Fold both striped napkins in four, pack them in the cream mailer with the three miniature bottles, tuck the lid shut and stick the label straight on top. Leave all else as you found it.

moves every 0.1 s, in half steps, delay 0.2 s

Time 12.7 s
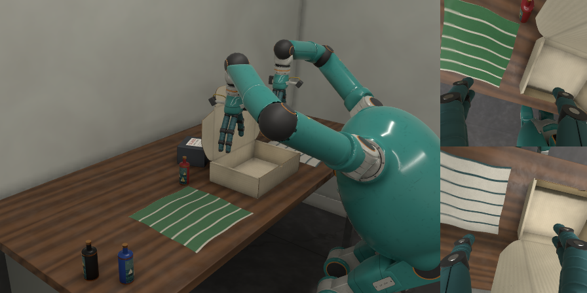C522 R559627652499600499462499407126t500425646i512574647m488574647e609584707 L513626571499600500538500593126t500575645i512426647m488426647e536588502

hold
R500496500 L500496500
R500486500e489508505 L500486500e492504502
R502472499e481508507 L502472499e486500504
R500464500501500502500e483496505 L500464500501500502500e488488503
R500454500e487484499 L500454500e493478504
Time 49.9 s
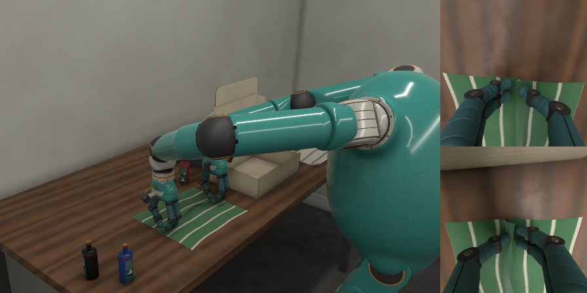C522 R500674563501600499578499437007t500486645i512511646m488510646e568603591 L465673521501600499422501563008t500517646i512491647m488492647e500584463

Ri500496500m500495500 Lt500494500i500506500m500505500
Rt500504500i500496500m500495500 L502508496t500493500i500506500m500506500
Rt500504500i500496500m500495500 Lt500493499
Ri500496500m500495500 Lt500492499
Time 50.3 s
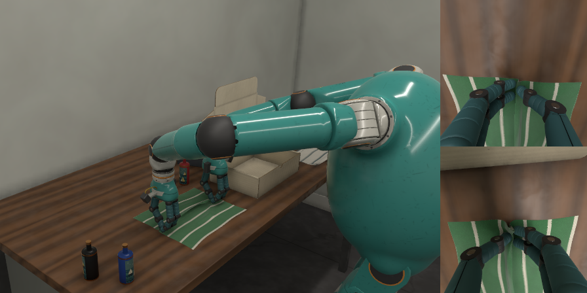C522 R500674563501600499578498437000t500489645i512506646m488505647e568603591 L465673521501600499422501563000t500512647i512497647m488497647e500584463

Rt500504500i500496500 Lt500495498i500503499m500503499
R500506502t500501499i500499499m500498499 L504508496t500492496i500506497m500506497
R500506502t500505498i500496498m500495498 Lt500488495i500509496m500508496
Rt500509496i500493497m500493496 Lt500487495i500509496m500509496
R500504502t500510496m500492496
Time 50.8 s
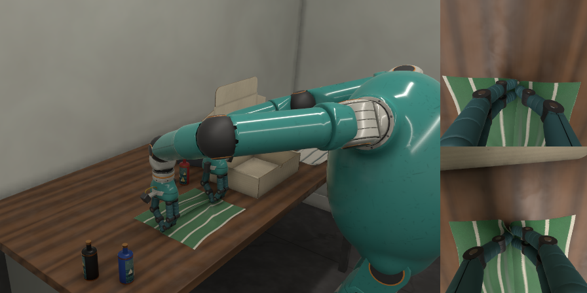C522 R500674563501600499578498437000t500490645i512504646m488503647e568603591 L465673521501600499422501563000t500511646i512498647m488498647e500584463

Ri500493497
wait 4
R500490500 L502494496
R500474500 L502476498
R498448500m500493497 L500448500
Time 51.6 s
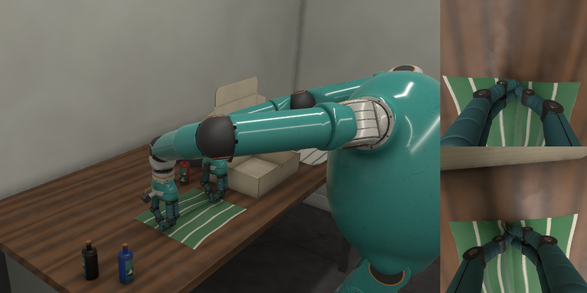C522 R500673563501600499578498437000t500491645i512504647m488502646e568603592 L465673521501600499422502563000t500510647i512499647m488498647e500584462

R500428500 L500428500
R500416500 L502416502
R500414498 L502416502
R498416498 L500416502
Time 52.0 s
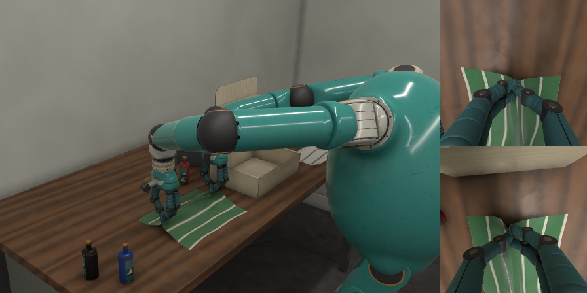C522 R500660563501600499578499437000t500491645i512504647m488500646e567595596 L465660520501600499422502563000t500510647i512500647m488498647e501577460

R498424498 L500424502
R498442500 L502442502
R500464498 L502464500
R500484500 L500482500
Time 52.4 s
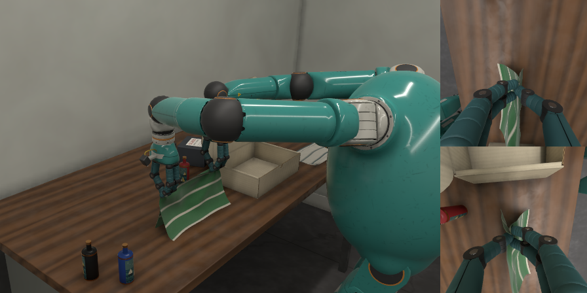C522 R499642563501600499578499437000t500491645i512504647m488500646e566586597 L466643521501600499422502563000t500510647i512500647m488498647e503571458

hold
hold
hold
hold
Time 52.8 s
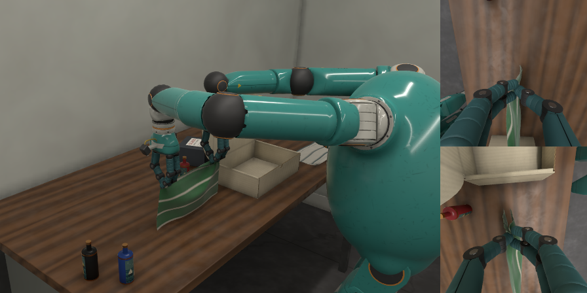C522 R499639563501600499578498437000t500491645i512504647m488500646e566585597 L466639521501600499422502563000t500510647i512500647m488498647e503570458

L500502500
R500502498 L500504500
hold
hold
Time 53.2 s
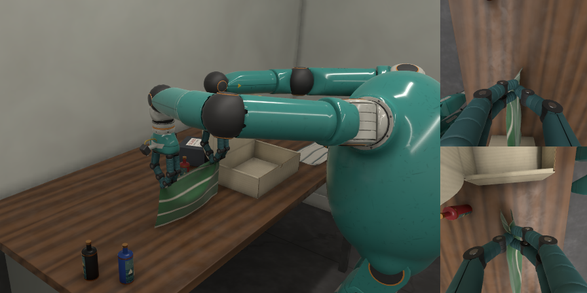C522 R499639563501600499578498437000t500491645i512504647m488500646e566585597 L466639521501600499422502563000t500510647i512500647m488498647e503570458

hold
hold
hold
hold
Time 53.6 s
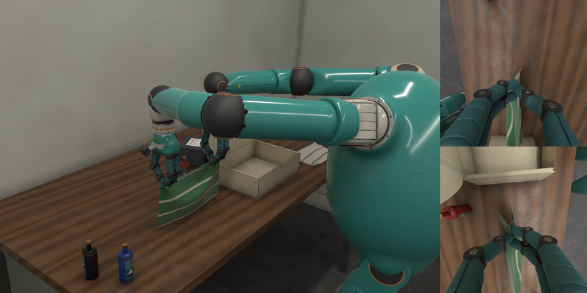C522 R499639563501600499578498437000t500491645i512504647m488500646e565585596 L466639521501600499422502563000t500510647i512500647m488498647e503570458

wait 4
R500502500 L500502500
R506510497 L504508496
R511520493 L511518491
R521534486 L520534484
R528544479 L528544477
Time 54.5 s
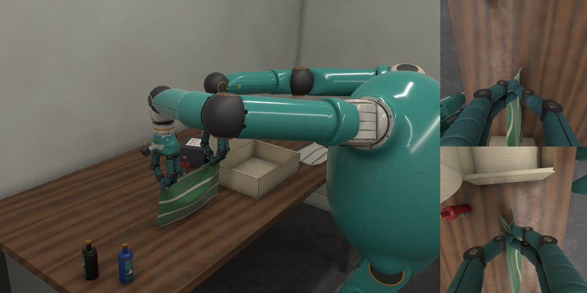C522 R500641562501600499578498437000t500491645i512504647m488500646e566586598 L466641520501600498422502563000t500510647i512500647m488498647e503571457

R536550474 L533548472
R539550470 L539548468e515498472
R543550467 L541548468
R545548465e509540507 L541548466
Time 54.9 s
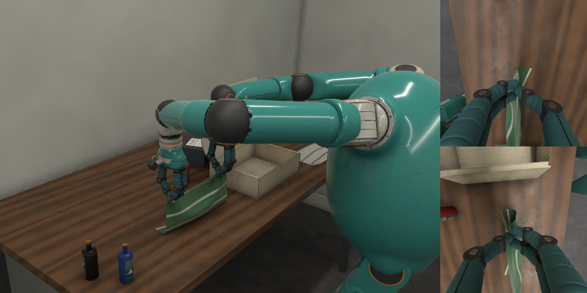C522 R507651557501600499578499437000t500491645i512504647m488500646e567593601 L473650515501600498422502563000t500510647i512500647m488498647e506571451

R545550465 L544552463
R543548465 L543548465
R541546468500500498500 L541544466
R541544468m500495498 L541544468t500489495m500508496
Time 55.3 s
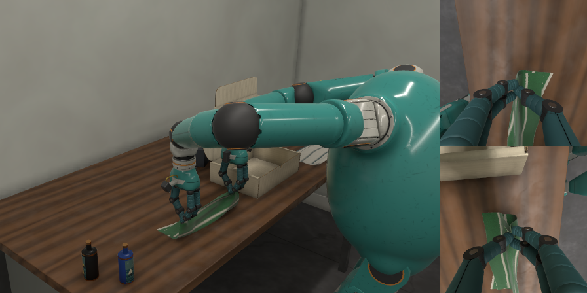C522 R516661550501600499578499437000t500491645i512504647m488500646e569602603 L482661507501600498422502563000t500510647i512500647m488498647e510572445

R535536472t500503498i500499498m500501499 L533534472t500495496i500500498m500502497
R528528479t500493500i500510500m500513501 L526524477t500505498i500488500m500489499
R519516486t500487500i500517500m500520501 L518514484t500513499i500481500m500481499
R513506491t500486501i500517501m500519501 L511508491t500514501i500479501m500481501
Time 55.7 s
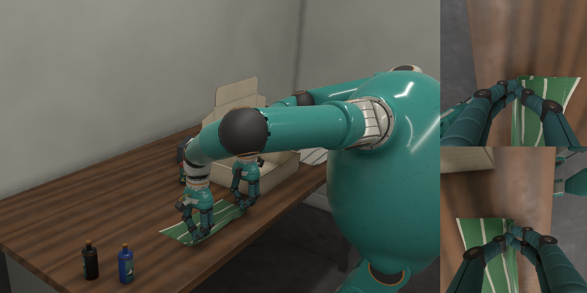C522 R524670543502600499578498437000t500491645i512505646m488501646e571607602 L490670501501600499422502563000t500510646i512499646m488497647e512573441

R509502493 L509504493i500487501
R509502493i500505500 L509502493t500503500i500494500m500495500
R509502493t500499500i500501500 L509500493
R509498493 L507496493
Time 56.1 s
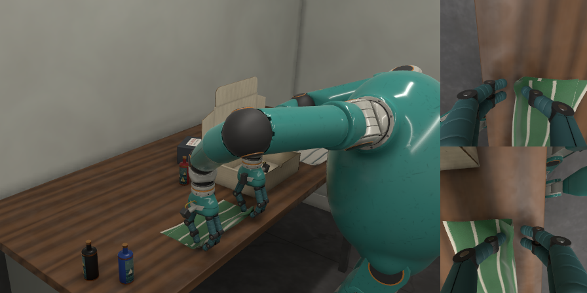C522 R527672541502600499578498437027t500477645i512521647m488521647e571608602 L493671499501600499422502563027t500523646i512479647m488479647e513572439

R507484493 L506484495
R504464496 L504466498
R502440500 L502440498
R500422502 L500420498
